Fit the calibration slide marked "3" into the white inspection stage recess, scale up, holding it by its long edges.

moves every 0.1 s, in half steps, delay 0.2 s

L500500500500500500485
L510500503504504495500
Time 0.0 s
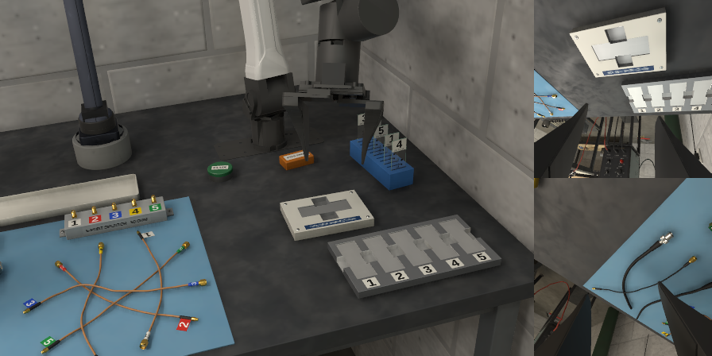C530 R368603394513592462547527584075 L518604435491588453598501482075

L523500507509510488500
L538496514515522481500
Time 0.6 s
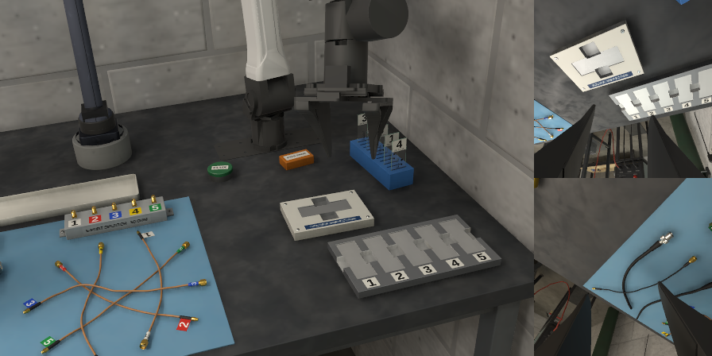C530 R368603394513592462547527584075 L526603438498593465593489465060

L553484517532544476500
L551484517533544480500
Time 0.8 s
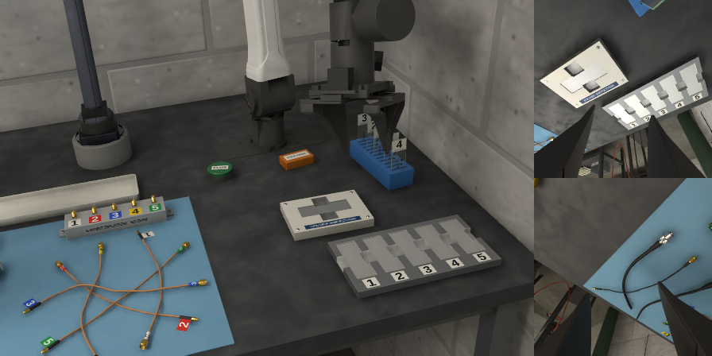C530 R368603394513592462547527584075 L531602440503596473585484451060

L549484515532544483500
L547482515532544486500
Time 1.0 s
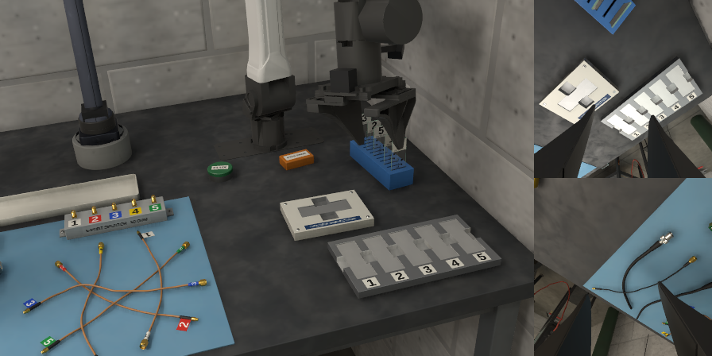C530 R368603394513592462547527584075 L537601442508598483575483436060

L545480513533546487500
L537482509530540490500
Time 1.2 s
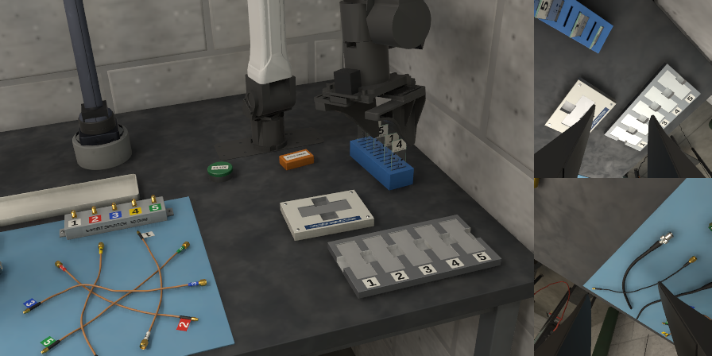C530 R368603394513592462547527584075 L541599443511599492564487424060

L528488506522530493500
L516492505513518497500
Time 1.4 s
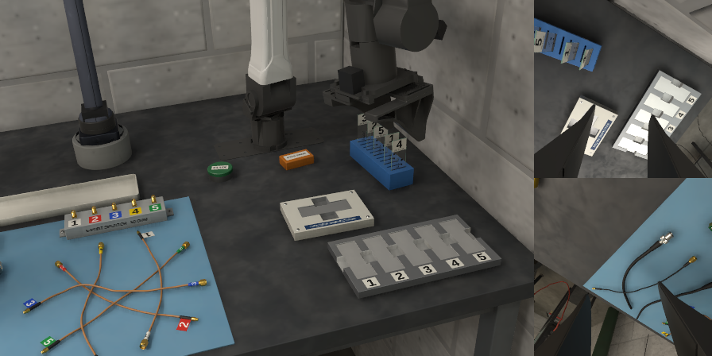C530 R368603394513592462547527584075 L545597444515599501551493414060

hold
hold
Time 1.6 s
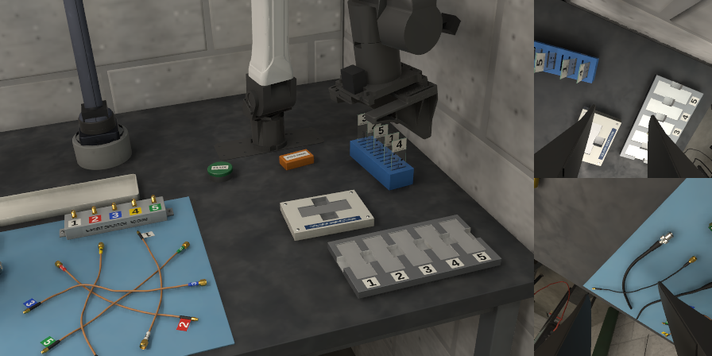C530 R368603394513592462547527584075 L548596445517598506543498410060

L503500500502500499500
L503500500
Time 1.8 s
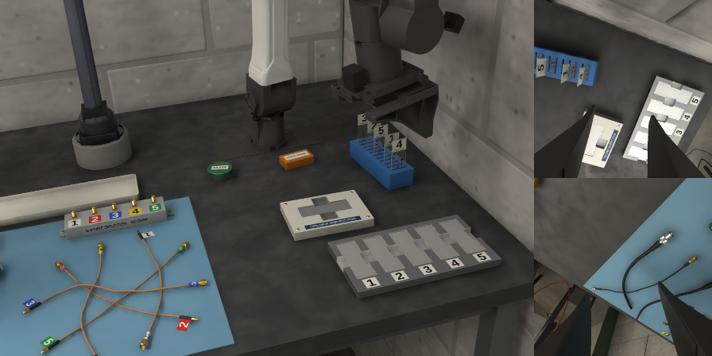C530 R368603394513592462547527584075 L548596445518598507541499409060

L504500502502498499486
L504500512498490501500
L504502528494478502500
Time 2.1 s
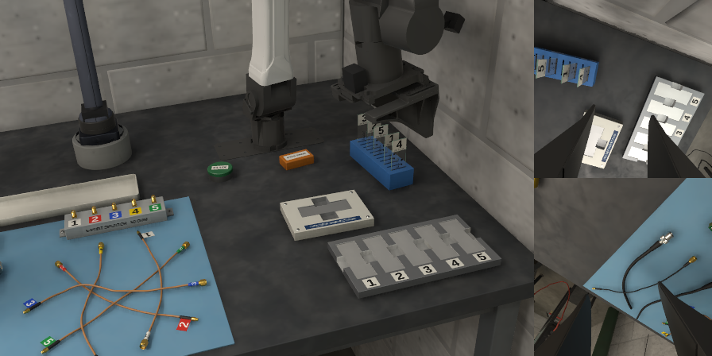C530 R368603394513592462547527584075 L548596445518598507541499409058

L501504547490464503500
L498504567487448503500
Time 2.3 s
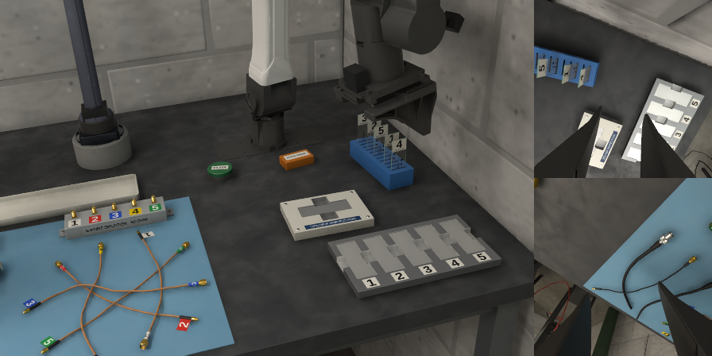C530 R368603394513592462547527584075 L548596446517598507545498411046

L497504575485440504500
L494506575485436504500
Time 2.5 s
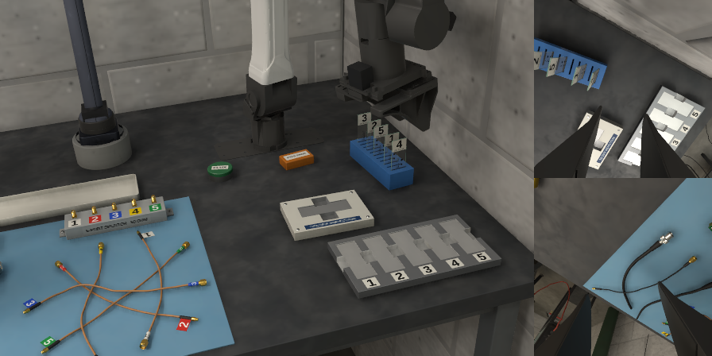C530 R368603394513592462547527584075 L548596451515599505557496418046

L489508574485436504500
L484512568485436504500
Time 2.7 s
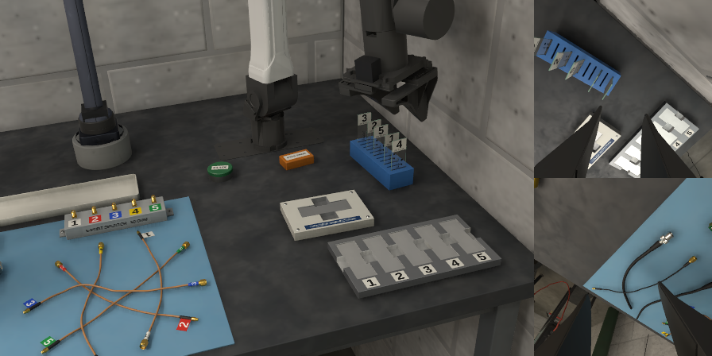C530 R368603394513592462547527584075 L548597459513599504573493432046

L479514564485436504500
L475514559485436504500
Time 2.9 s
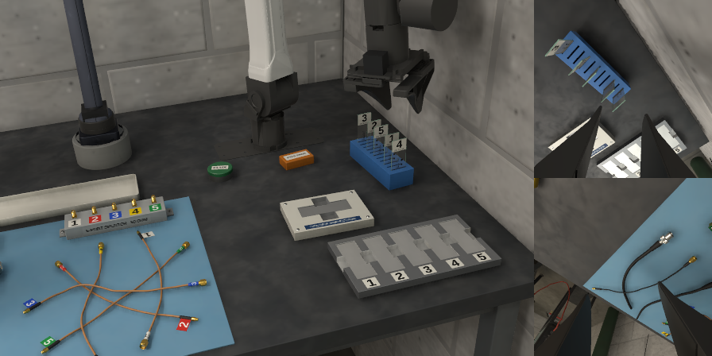C530 R368603394513592462547527584075 L547598466511599502586491450046

L471514555485436504500
L471516550485436504500
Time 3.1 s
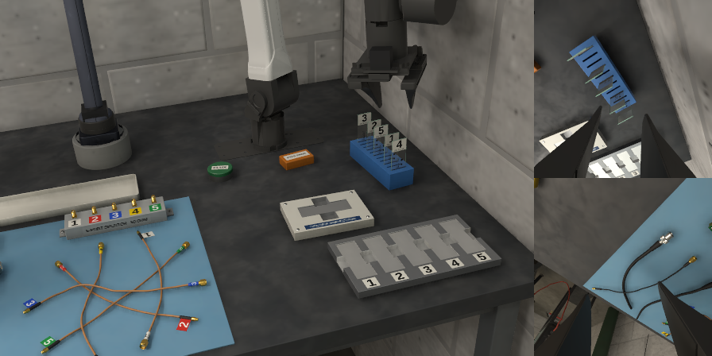C530 R368603394513592462547527584075 L545599472510600500595491471046

L467518546485436504500
L466518541485436504500
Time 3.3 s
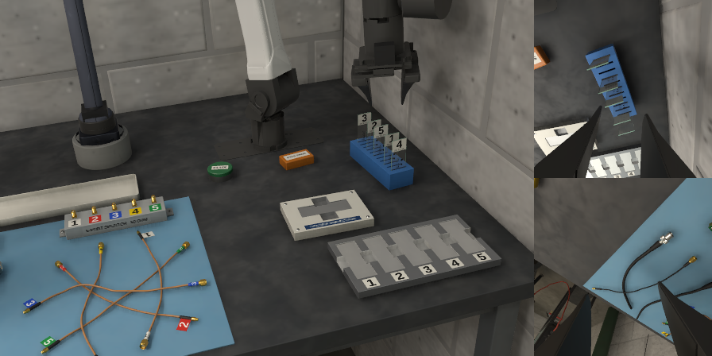C530 R368603394513592462547527584075 L542600478509600497599491493046

L470516533488446504500
L479512521491460502500
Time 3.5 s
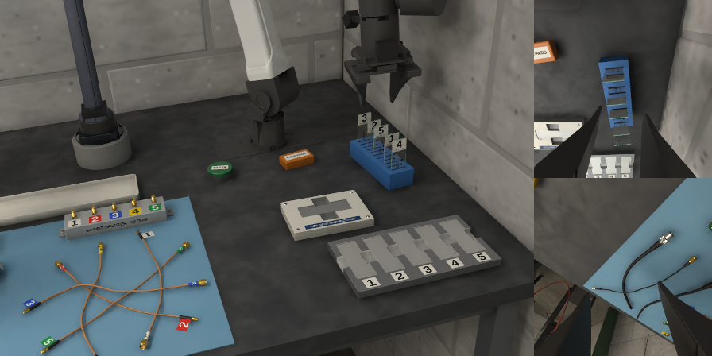C530 R368603394513592462547527584075 L539602482508599494599493515046

L486508511494476502500
L494504505
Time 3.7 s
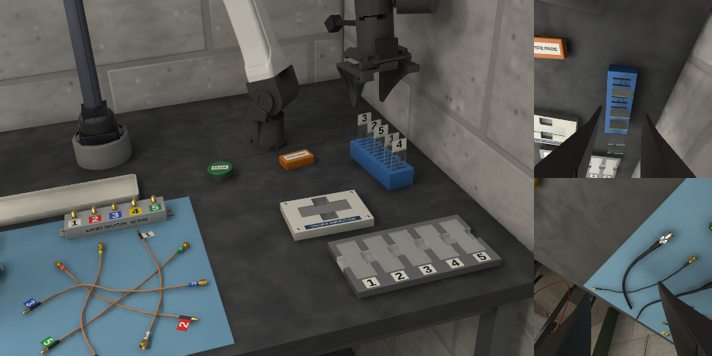C530 R368603394513592462547527584075 L536604486508599492595495532046

hold
L500500500499498498500
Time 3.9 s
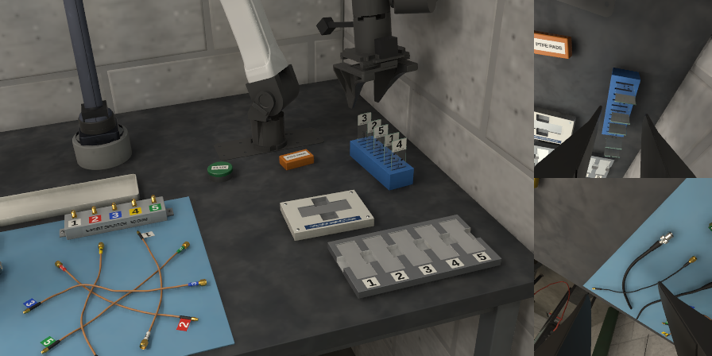C530 R368603394513592462547527584075 L535604486508599491592496539046

hold
hold
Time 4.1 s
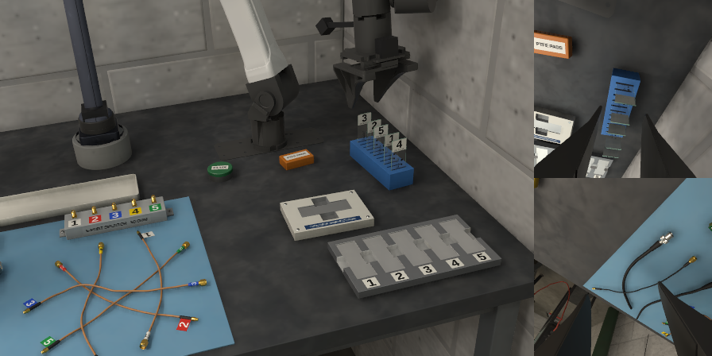C530 R368603394513592462547527584075 L535604487508599491592496539046

L500514500498500501500
L501534502498502504500
